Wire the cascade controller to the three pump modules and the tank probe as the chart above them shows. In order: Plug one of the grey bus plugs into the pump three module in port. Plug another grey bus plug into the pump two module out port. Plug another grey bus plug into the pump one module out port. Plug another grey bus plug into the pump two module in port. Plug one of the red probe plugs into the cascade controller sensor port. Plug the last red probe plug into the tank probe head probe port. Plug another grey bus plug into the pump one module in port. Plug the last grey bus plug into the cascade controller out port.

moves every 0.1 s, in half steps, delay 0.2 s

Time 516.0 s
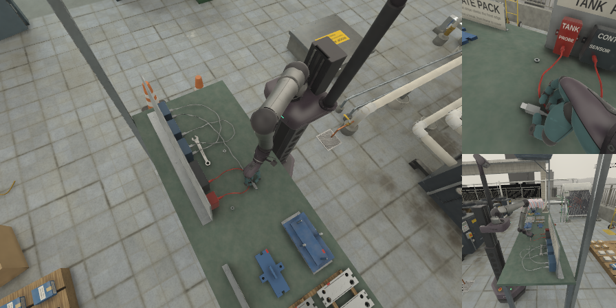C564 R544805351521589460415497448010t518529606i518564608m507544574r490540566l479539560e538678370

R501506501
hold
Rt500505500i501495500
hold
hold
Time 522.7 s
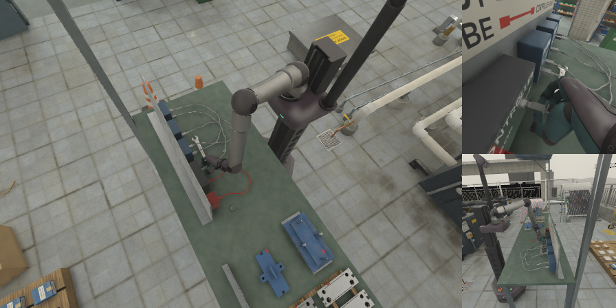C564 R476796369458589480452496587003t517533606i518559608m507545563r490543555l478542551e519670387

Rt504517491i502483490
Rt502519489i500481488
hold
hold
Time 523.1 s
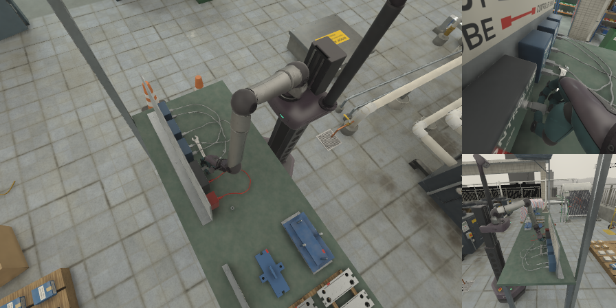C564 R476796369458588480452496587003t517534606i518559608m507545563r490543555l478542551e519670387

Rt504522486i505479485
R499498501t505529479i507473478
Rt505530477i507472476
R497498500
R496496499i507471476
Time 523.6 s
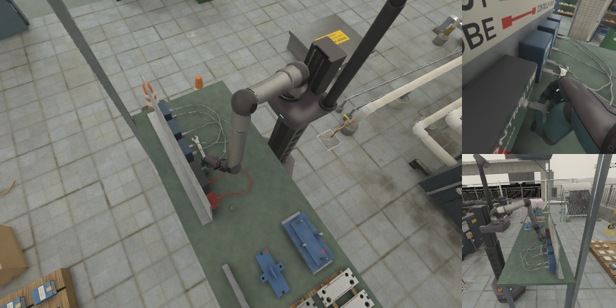C564 R476796369458588480451496587003t517534606i518560608m507545563r490543555l478542551e519670387

R493496496
R492496494
R489496494
R487496493
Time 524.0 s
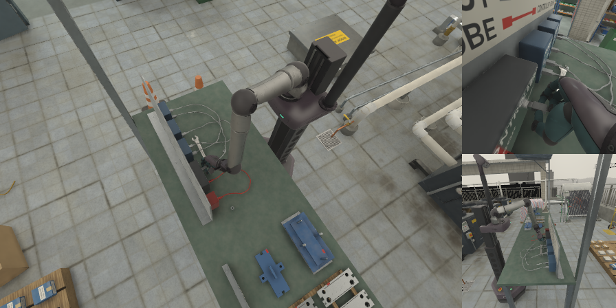C564 R475796369458589480452496587002t516536606i518561609m507545563r490543556l478542551e519671387

R487494493
hold
hold
hold
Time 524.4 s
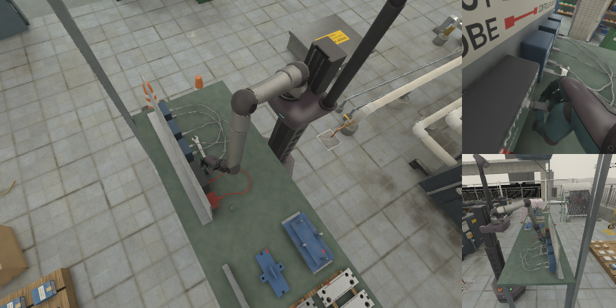C564 R475796369458589480452497587001t515536605i518561609m507545563r490543556l478542551e519671387

R496496499t506526481i507471477m500500501r500500501l500500501
R500498503499500501500t504515491i504481488m500499505r500498504l500500503
R501498504499504501500t503500499i501496497m500500506r500498507l501498506
R506498506500508500500t502495501i500502499m500498508r500498508l501498507
R521500516500510500500t502494501i499503499m499500507r500499507l500499503
R535500524500512500500t502495501r500499505l500500502
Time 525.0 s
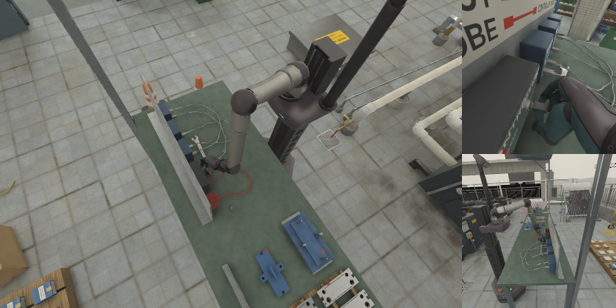C564 R475796369457588480453497588003t516534605i518561608m507544569r490541562l479540557e519671387

R537502523500512500500t501498501i500501500m500500502l500500501
R524500516500514500500m500500501r500500501l501499502
Rt499501500r500500499
hold
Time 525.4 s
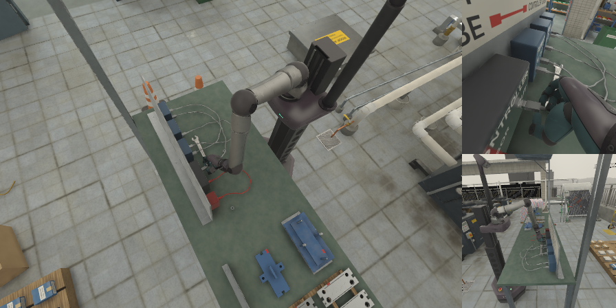C564 R479796371456588483459497591009t518530607i518564608m506543574r490540567l479540559e519671387

hold
Rt500505500i500495500
hold
Ri500495500
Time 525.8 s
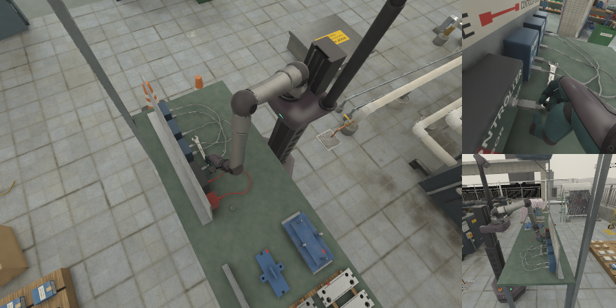C564 R480796372456588485461497592008t517531607i518564608m506543574r490540566l479539560e519671387

Ri501495500
Rt500501500i501495500
Rt500502500i501495500
Rt500502500i500495500
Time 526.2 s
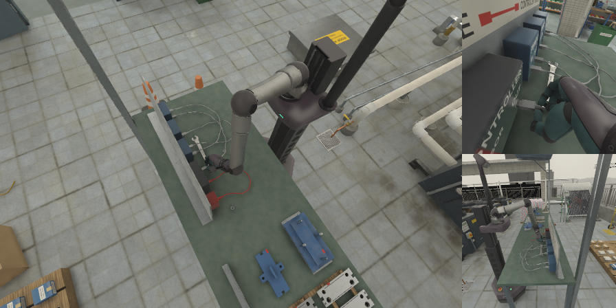C564 R480796372456588485461497592000t517535607i519557608m506543574r490540566l479539560e519671387

Rt500500499i500498499
Rt501504497i501495497m500500498r500501498l500500499
Rt501508495i502492495m500500497r500500497l500500497
Rt501509496i502491495m500500497r500500497l501500497
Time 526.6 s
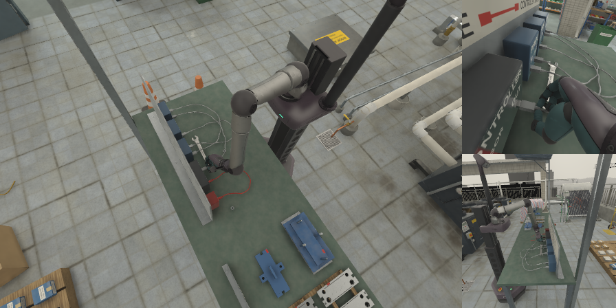C564 R480796372456588485461497592000t517536606i519554608m506543574r490540566l479539559e519671387

Rt501509496m500500497r500500497
R499498501m500500497r500500497l501501497
R494496497t501509495i499491494m500500497r500500497
R490494493m500500497r500500497l500500498
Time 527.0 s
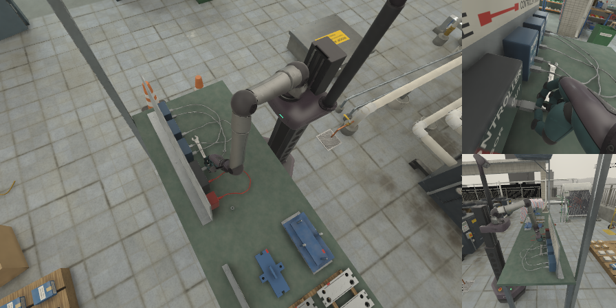C564 R480796372456588485462497592000t518537606i523553608m506544570r490540562l479539556e519671387

R486494489m500500497r500500497l500500498
R483494489i502491495m500500497l500500498
R480494486
R475494483m500501497r499501499l500501499
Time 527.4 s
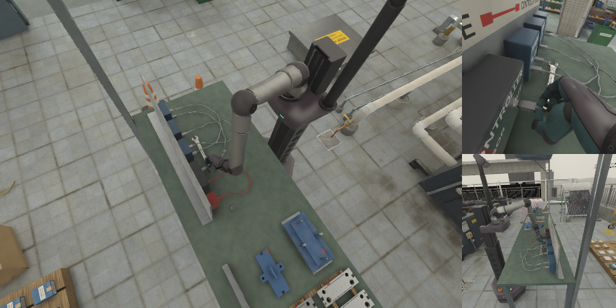C564 R479796371456589485462497592000t517537605i519553607m506544566r491540559l479540553e519671387

R473494484
R470494487
Rr500501499l500501499
R475494489
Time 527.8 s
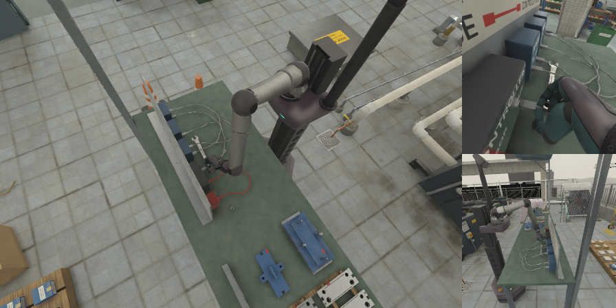C564 R479796371456589485462496592000t517538605i519554607m506545563r490541557l479541552e519672387

R483494492
R493496499r500502499
R500496503
R506496506
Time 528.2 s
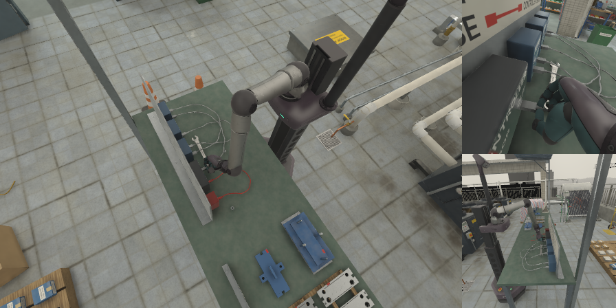C564 R478796371456589485462497592000t516538605i519554607m506545563r490542556l478542551e518672387

R506496506
hold
R504496504
hold
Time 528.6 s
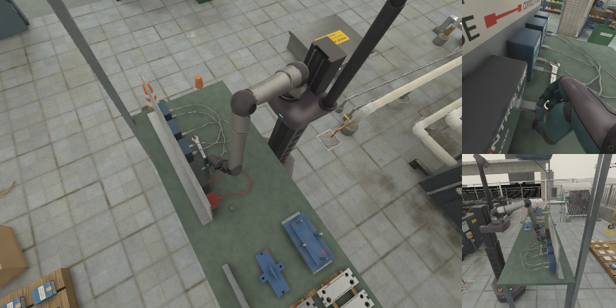C564 R478796371456588485461497592000t517537606i519553608m506545563r490543556l478542551e519671387

hold
Rt501507496i501492495m500500501r500500501
Rt501501499i501500498m500499505r500498503l501498502
Rt500495502i499508500m500499510r500499505l501498505
Rt500493501i499511500m500500506r500498505l501498507
Rt500492500i499510500m500500503r500499504l500499506
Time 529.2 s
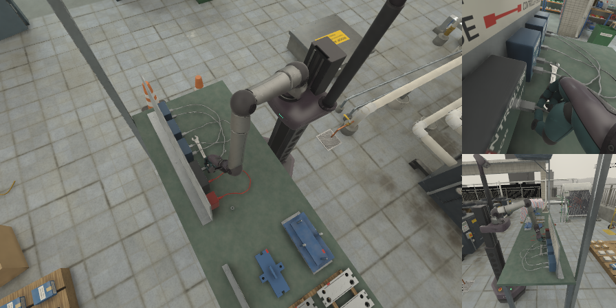C564 R479796371456588485461497592001t518534607i519558607m506543570r490542560l479540554e519671387

Rt500496499i499505500m500500502r500500502
Rm500500504r500500502
Rm500500503r500500502
R504492504i500499500r500500502
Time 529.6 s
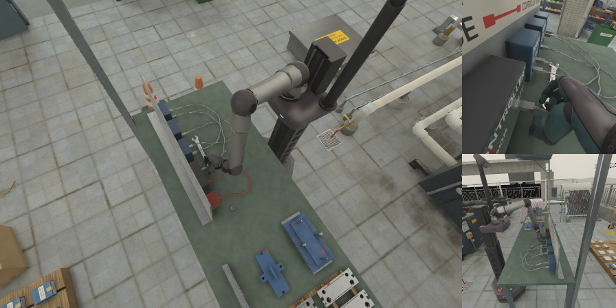C564 R479796371456588485461497592010t517529606i517565608m506543573r490541563l479539559e519671387

R510480507r500500502
R520460514
R534442523500498500500
R547422530
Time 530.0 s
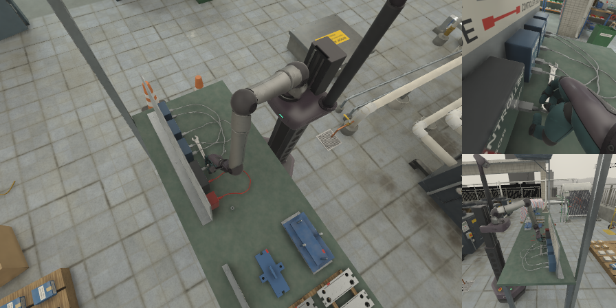C564 R480793372456588485461497592010t518529606i518565608m506543574r490541566l479539559e519669387

R554406534500496500500
R557392534501494499500
R557386537500492497500
R562386540500492497500t499489501i499512500
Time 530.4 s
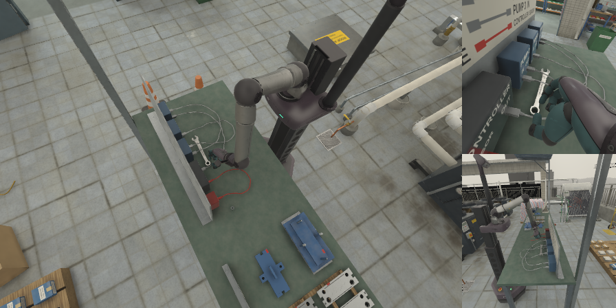C564 R487780376456588484460497591010t518529606i518565608m506543574r490541566l479539559e523655391

R569394544500492497500t498487502
R581412549501492499500t498490501
R588436554501492499500t499496500
R583458552501492499500t500499499
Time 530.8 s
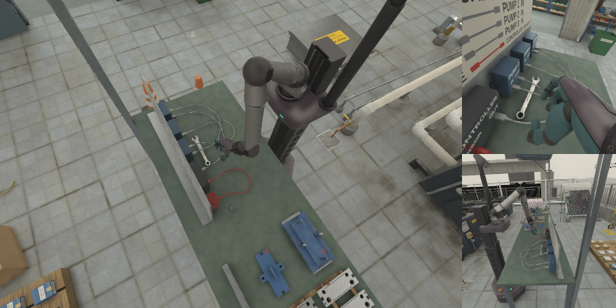C564 R498764382458589482456497590027t516518608i517576608m506543574r490541566l479539559e530638399

R569478544501494499500
R549490533
R528496520
hold
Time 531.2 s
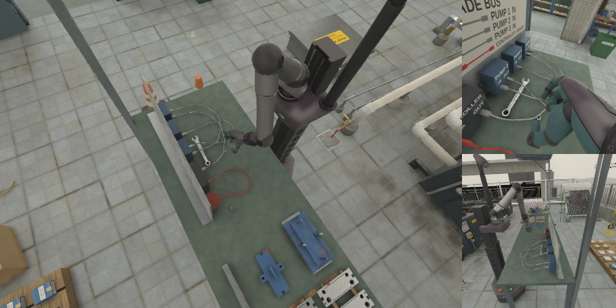C564 R509759389460589481452497588028t516517607i517576608m506543574r490541566l479539559e535632401

hold
hold
hold
hold
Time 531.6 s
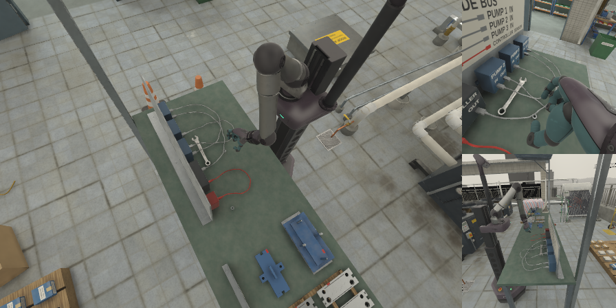C564 R511758389460590481452497588028t516517607i517576608m506543574r490541566l479539559e536631401

hold
hold
hold
hold
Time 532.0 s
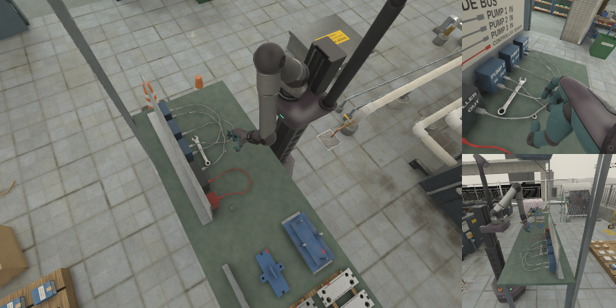C564 R511758390460590481452497588028t516517607i517576608m506543574r490541566l479539559e536631401

hold
hold
hold
hold
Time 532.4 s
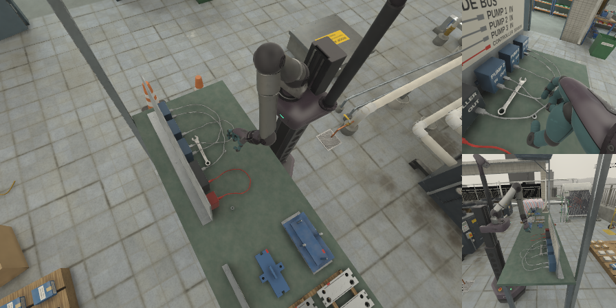C564 R511758390460590481452497588028t516517607i517576608m506543574r490541566l479539559e536631401

done
